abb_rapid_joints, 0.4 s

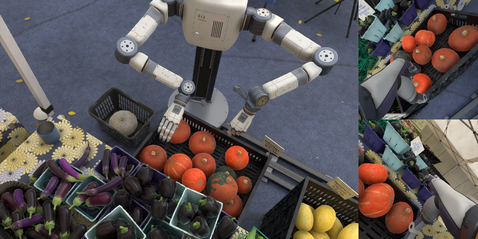R joints 82 21 -110 104 13 -87 103, 608 -58 836, 44 -17 -88, 89 -4 46, 96, tips 15 -36 106, 21 129 107, 4 131 109, -13 131 104, -31 125 83. L joints 89 63 -106 116 68 -51 32, 491 236 824, -15 8 -98, -86 47 17, 46, tips 15 -4 124, 15 -86 125, 6 -44 75, -10 -40 67, -22 -39 60. Torso joints 628. Base. Camera 1269 101 2006, -53 -10 -84, -25 97 5
T_ROB_R: MoveAbsJ [82.3,21.3,-110.5,104.1,12.8,-87.3,102.9], vmax, fine, tool0;
T_ROB_R: g_MoveTo 96.0;
T_ROB_R: Set_thumb [14.9,-36.3,105.8];
T_ROB_R: Set_index [21.1,129.5,106.8];
T_ROB_R: Set_middle [3.6,130.5,108.6];
T_ROB_R: Set_ring [-12.6,131.0,104.2];
T_ROB_R: Set_little [-30.7,125.2,83.2];
T_ROB_L: MoveAbsJ [89.0,63.3,-106.3,115.9,67.9,-50.7,31.6], vmax, fine, tool0;
T_ROB_L: g_MoveTo 46.1;
T_ROB_L: Set_thumb [15.3,-4.0,124.2];
T_ROB_L: Set_index [15.3,-86.4,125.4];
T_ROB_L: Set_middle [6.1,-43.8,74.5];
T_ROB_L: Set_ring [-10.1,-39.9,66.6];
T_ROB_L: Set_little [-21.7,-39.0,59.6];
Set_torso [628.3];
Set_base [0.0,0.0,0.0];

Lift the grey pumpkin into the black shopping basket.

T_ROB_R: MoveAbsJ [86.7,19.0,-115.1,101.7,21.1,-82.7,87.8], vmax, fine, tool0;
T_ROB_R: Set_thumb [15.4,-36.1,105.6];
T_ROB_R: Set_index [21.8,129.9,106.7];
T_ROB_R: Set_middle [3.6,130.5,108.5];
T_ROB_R: Set_ring [-12.5,131.0,104.1];
T_ROB_R: Set_little [-30.5,125.4,83.1];
T_ROB_L: MoveAbsJ [87.3,61.7,-106.0,115.4,62.6,-52.6,43.0], vmax, fine, tool0;
T_ROB_L: g_MoveTo 33.2;
T_ROB_L: Set_thumb [15.4,-11.1,124.3];
T_ROB_L: Set_index [15.4,-82.6,125.5];
T_ROB_L: Set_middle [6.1,-42.8,74.5];
T_ROB_L: Set_ring [-10.1,-39.9,66.4];
T_ROB_L: Set_little [-20.7,-39.0,59.6];
Set_torso [627.0];
